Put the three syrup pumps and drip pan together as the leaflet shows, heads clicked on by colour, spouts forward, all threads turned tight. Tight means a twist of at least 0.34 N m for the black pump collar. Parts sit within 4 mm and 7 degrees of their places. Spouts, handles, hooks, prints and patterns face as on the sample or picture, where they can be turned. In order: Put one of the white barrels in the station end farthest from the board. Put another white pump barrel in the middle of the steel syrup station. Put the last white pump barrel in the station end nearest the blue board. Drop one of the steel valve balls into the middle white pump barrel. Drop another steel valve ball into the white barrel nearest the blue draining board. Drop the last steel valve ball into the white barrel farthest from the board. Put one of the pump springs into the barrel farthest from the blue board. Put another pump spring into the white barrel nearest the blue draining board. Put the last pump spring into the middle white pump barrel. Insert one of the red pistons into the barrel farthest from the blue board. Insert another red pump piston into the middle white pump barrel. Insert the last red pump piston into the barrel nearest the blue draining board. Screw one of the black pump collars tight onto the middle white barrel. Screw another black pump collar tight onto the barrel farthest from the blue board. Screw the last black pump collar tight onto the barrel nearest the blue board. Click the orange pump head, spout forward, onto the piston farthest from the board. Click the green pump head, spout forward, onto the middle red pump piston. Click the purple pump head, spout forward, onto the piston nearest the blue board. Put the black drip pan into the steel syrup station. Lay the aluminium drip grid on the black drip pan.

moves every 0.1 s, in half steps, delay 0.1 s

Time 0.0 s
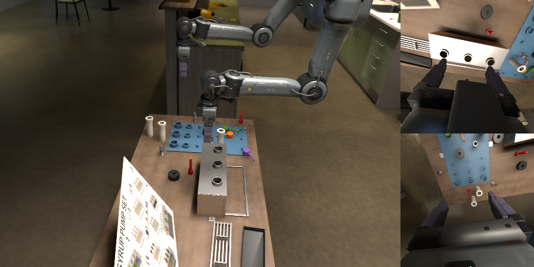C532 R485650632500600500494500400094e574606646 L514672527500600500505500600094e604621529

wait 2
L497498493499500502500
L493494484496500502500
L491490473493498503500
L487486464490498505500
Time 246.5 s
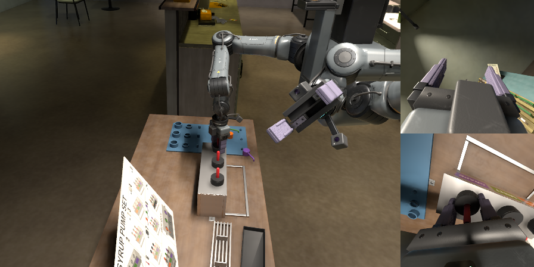C532 R526709556500600500533500406052e530612623 L542563368448478417441580516094e649554406

R502500501500528500500
hold
hold
R500500500500508500514
hold
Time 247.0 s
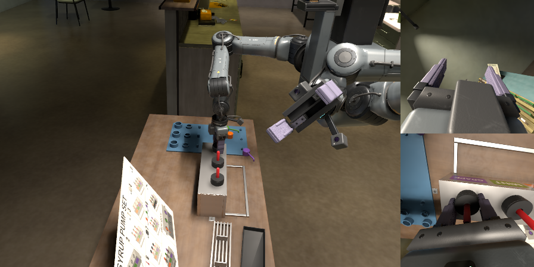C532 R526709556500600500524500403051e530612623 L542563368448478417441580516094e649554406

hold
hold
hold
hold
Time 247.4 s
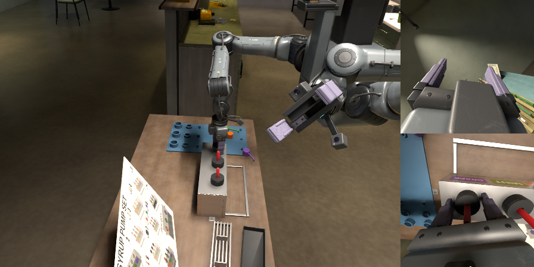C532 R527709556500600500521500402065e530612623 L542563368448478417441580516094e649554406

hold
R500490500
R500476500
R500454500e500468504
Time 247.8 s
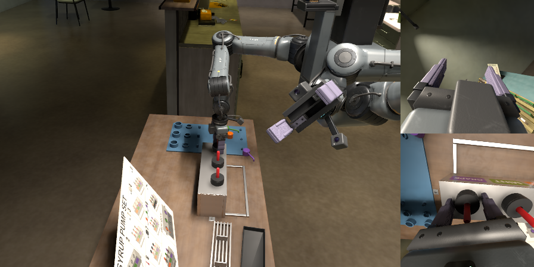C532 R527708556500600500521500402065e530612623 L542563368448478417441580516094e649554406

R500436500e501444503
R500426504e504426505
R503426511500500500489e511424509
R508450526e517452522
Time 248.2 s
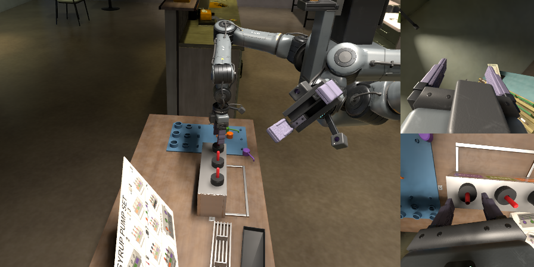C532 R527693556500600500521500402065e530600624 L542563368448478417441579516094e649554406

R514478542e523464535
R520498564e533474553
R521514581e543498576
R525530593e552522583
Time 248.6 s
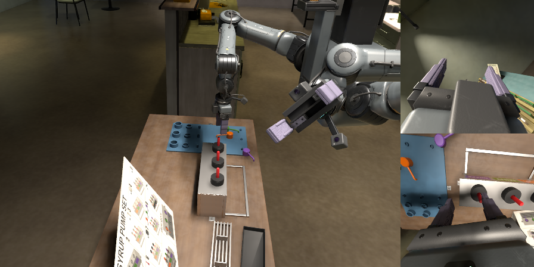C532 R530690570500600500521500402065e538592637 L542563368448478417441580516094e649554406

R528542597500502500500e562540587
R527550594e568546584
R525556590
R526560588
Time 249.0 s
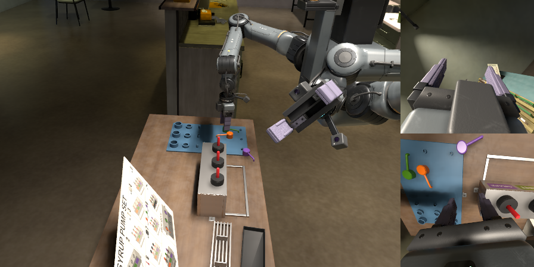C532 R536699588500600499520499402054e549598652 L542563368448478417442580516094e649554406

R524562587
R524562587e584544554 Le500500500
R523560589e589536550
R526560588500502500500e583524537
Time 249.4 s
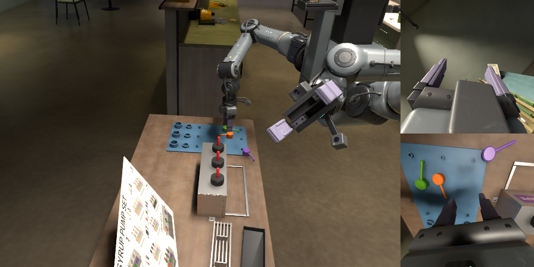C532 R541713608500600500520500402054e566608665 L542563368448478417442580516094e649554406

R523558585e575518527
R519548573
R516538559
R509526539
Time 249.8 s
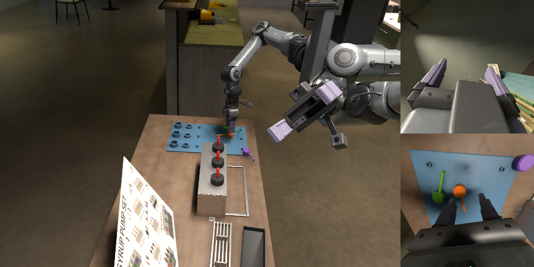C532 R546724625500600500519500402054e583612672 L542563368448478417442580516094e649554406

R505516522
hold
hold
hold
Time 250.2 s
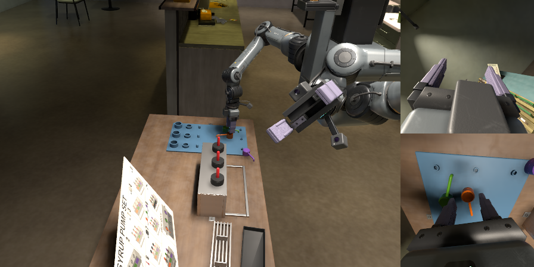C532 R547727629500600500519500402054e586612673 L542563368448478417441580516094e649554406

R500500500
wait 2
R498510499
R498522499
R498534499
R501540498
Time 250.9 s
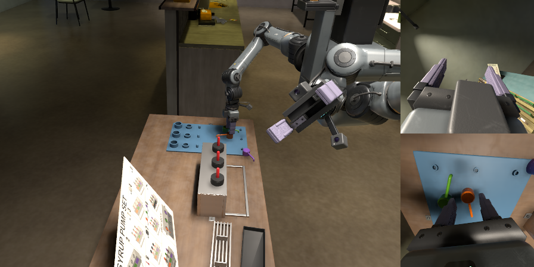C532 R547730629500600500519500402054e584612673 L542563368448478417441580516094e649554406

R500536500
R500526500
R500514500
hold
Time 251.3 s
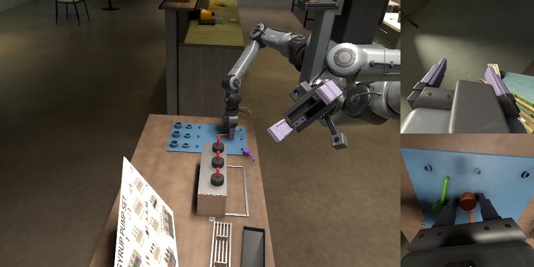C532 R546737629500600500519500402054e580615671 L542563368448478417441580516094e649554406

hold
R500498500500500500470
hold
R498500499
hold
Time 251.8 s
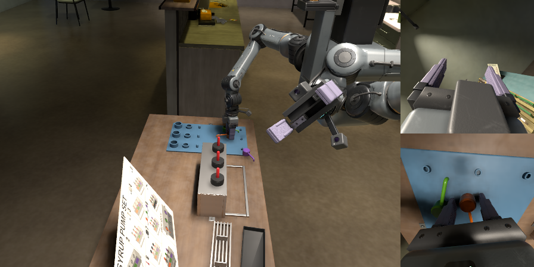C532 R547738629500600500519500402054e579615671 L542563368448478417441580516094e649554406

hold
hold
hold
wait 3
R500490500
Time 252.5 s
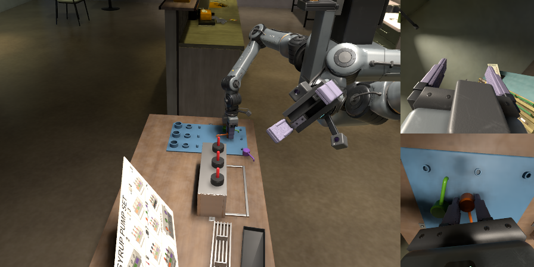C532 R546738629500600500519500402035e579615671 L542563368448478417441580516094e649554406

R500476500
R499460497
R500450493
R498454487500496500500
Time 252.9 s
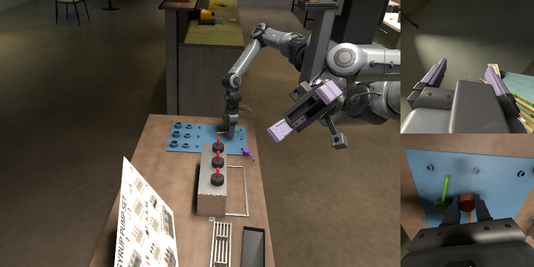C532 R546731629500600500519500402035e584613672 L542563368448478417441580516094e649554406

R497468482501490498500
R495474474501478498500
R493474465500468500500
R491470457500464500500
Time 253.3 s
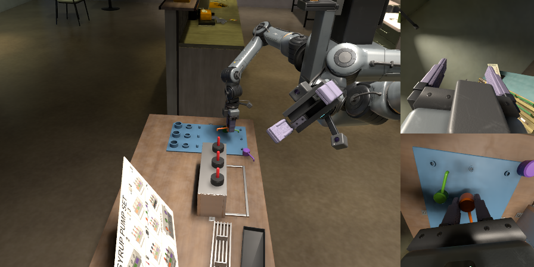C532 R546725625500600500528500404035e583612672 L542563368448478417441580516094e649554406

R490468452500464500500
R490468447500464500500
R492468448500464500500
R491468450500462500500
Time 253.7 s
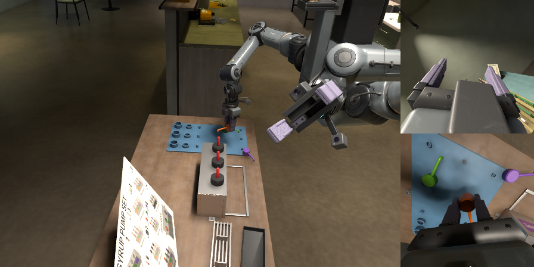C532 R544717613500600500556500417035e574612669 L542563368448478417441580516094e649554406

R491468450500462500500
R490470452500464500500
R490470452500464500500
R490470454500464500500
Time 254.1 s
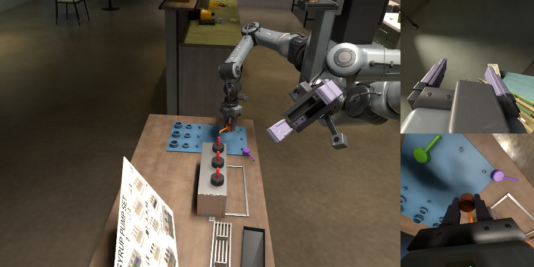C532 R542710602500600500577500436035e565611664 L542563368448478417441580516094e649554406

R492470455500464500500
R492472455501464498500
R491470450501464498500e448480463
R490466444498464499500e444466457
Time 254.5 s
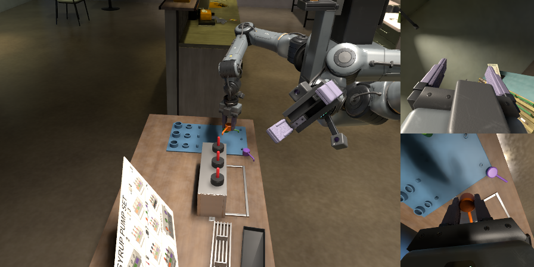C532 R540704593500600500590500457035e557610659 L542563368448478417441580516094e649554406

R488464443498464499500e449460453
R490464444500464500500e450454448
R492466448500464500500e457458448
R491468450500464500500e463468449
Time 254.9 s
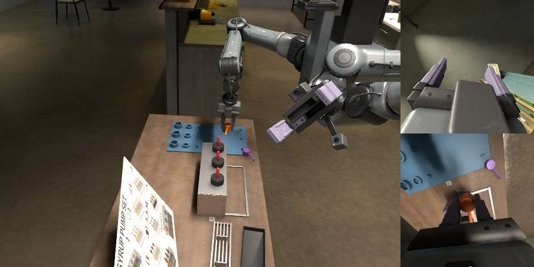C532 R538696581500600500599500484035e546602649 L542563368448478417442580516094e649554406

R492474453500464500500e468476452
R492476453498464499500e473470456
R492478453498464499500e475462452
R490482452500466500500e474468447
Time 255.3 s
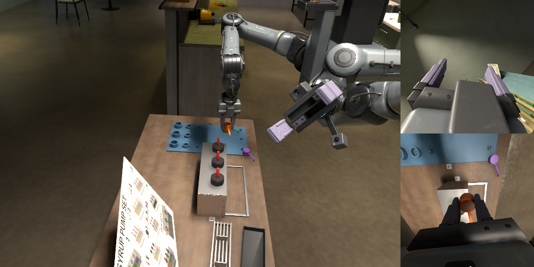C532 R536690570500600500599500512035e538594638 L542563368448478417441580516094e649554406

R490486444500466500500
R490490440500464500500
R489496442499464502500
R490498444497466501500
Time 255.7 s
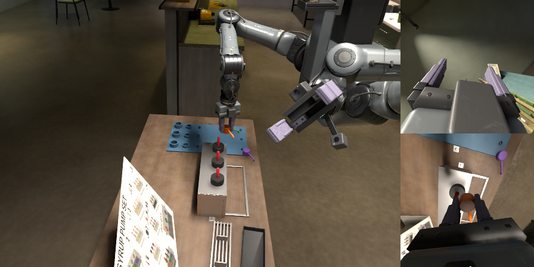C532 R534687558500600500592500538035e532589625 L542563368448478417441580516094e649554406

R490498447500466500500
R492498453500466500500
R491498457500464500500e489490456
R491498457500464500500e491486457
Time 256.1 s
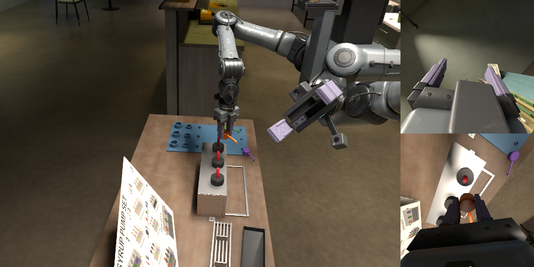C532 R532687547500600500579500561035e528589614 L542563368448478417441580516094e649554406

R490498454499464502500
R490498454500464500500
R493498454500464500500
R492500455500464500500
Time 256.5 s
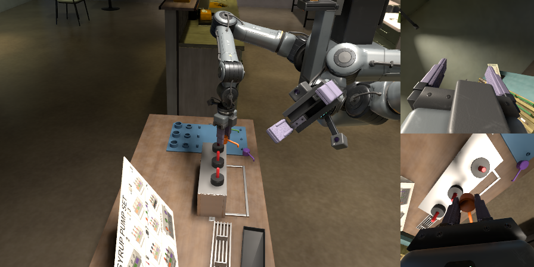C532 R530686536500600500556500583035e526587601 L542563368448478417441580516094e649554406

R492500460500464500500
R494500464498464499500
R495500466498464499500
R494502468499468502500
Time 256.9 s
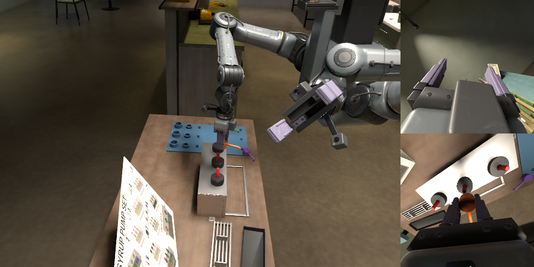C532 R528686528500600500534500594035e526586595 L542563368448478417441580516094e649554406

R493504465499474502500
R491508457500478500500e502498454
R490512452500482500500
R492512463500486500500
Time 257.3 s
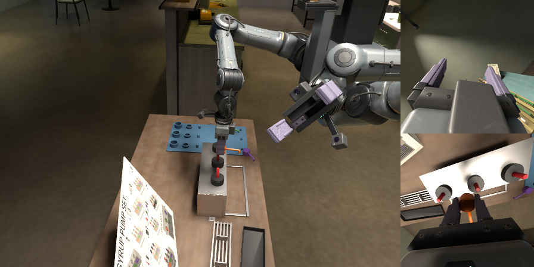C532 R527687519500600500513500599035e526586586 L542563368448478417441580516094e649554406

R498510480500490500500
R500504493
hold
R498500499
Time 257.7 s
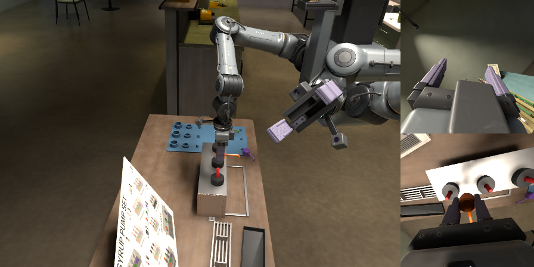C532 R526689514500600500506500600035e526587580 L542563368448478417441580516094e649554406

hold
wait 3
R499500494
R498500485
R496500472
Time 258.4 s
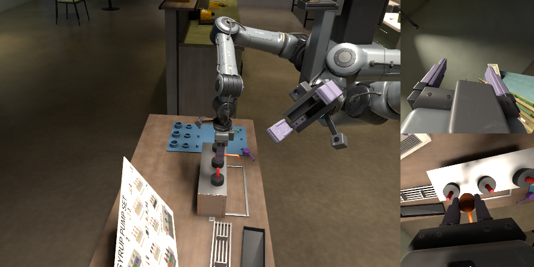C532 R525689512500600500506500600035e526587579 L542563368448478417441580516094e649554406

R494500461
R493502458
R494502461
R496500472
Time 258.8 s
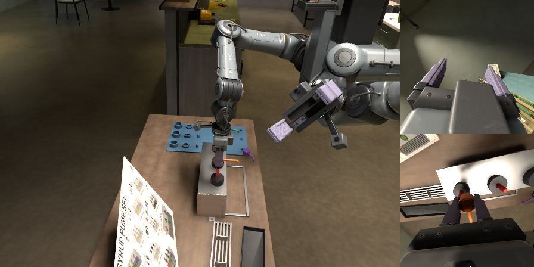C532 R524690505500600500506500600035e527588573 L542563368448478417441580516094e649554406

R497500482
R497506493
R498512499
R500514500
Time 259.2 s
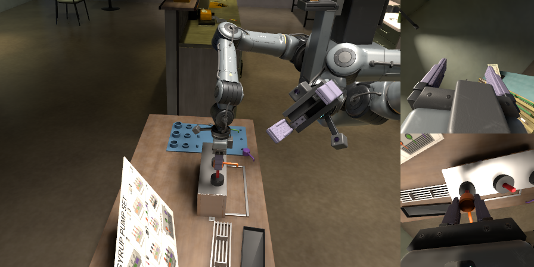C532 R524691501500600500506500600035e528590568 L542563368448478417441580516094e649554406

R500516500
R500516500
R500514500
hold
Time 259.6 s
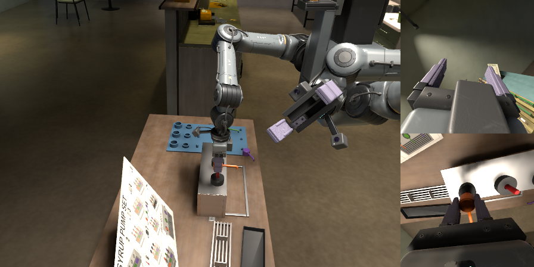C532 R523693501500600500506500600035e528591568 L542563368448478417441580516094e649554406

hold
R502514501
R502520501
R502526501
R503534502
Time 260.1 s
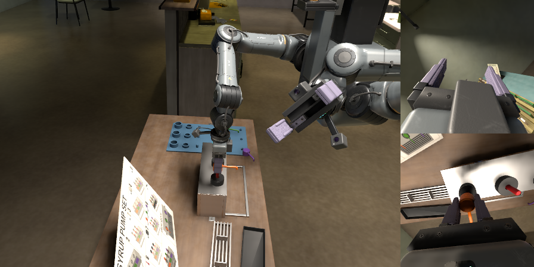C532 R523695501500600500506500600035e528593568 L542563368448478417441580516094e649554406

R502532501
R501534503
R502530504
R502522504
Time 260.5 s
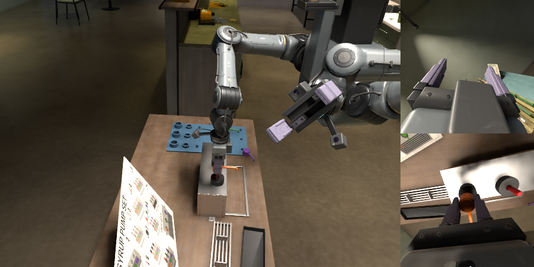C532 R523695501500600500506500600035e528593567 L542563368448478417441579516094e649554406

R503514502
R502506501e502494497
Re502494497
hold
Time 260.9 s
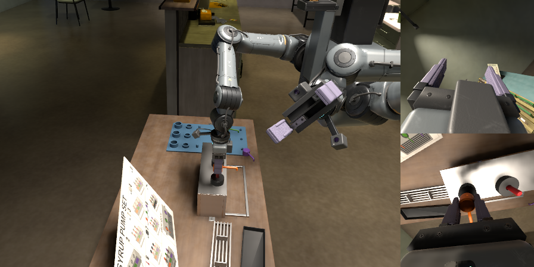C532 R523695501500600500506500600035e528592567 L542563368448478417441580516094e649554406

hold
R502506501500500500514
hold
hold
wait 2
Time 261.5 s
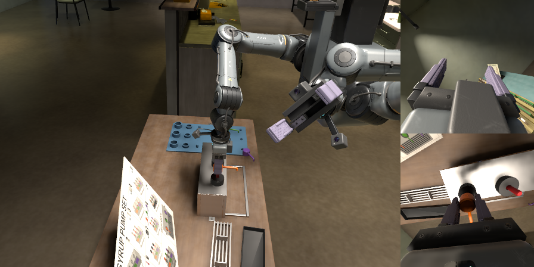C532 R524695501500600500506500600045e528592567 L542563368448478417441580516094e649554406

hold
R499498502
R499492502
R500484500
